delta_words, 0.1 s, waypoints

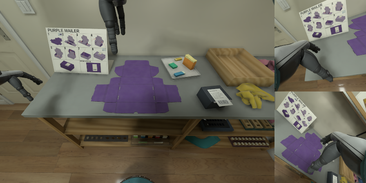R -56 137 318, 0 100 0, 0 0 100, 96, tips 15 -12 123, 21 106 124, 4 106 125. L -470 378 345, 34 94 2, 29 -9 -95, 96, tips 15 12 123, 21 -106 124, 4 -106 125. Base. Head 0 49. Camera 1347, 0 75 66, 100 0 0

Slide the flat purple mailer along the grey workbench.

R down 1 tipaway 0 L right 65 down 62 away 59 tipnear 3 cw 4 tipleft 2 B500500500
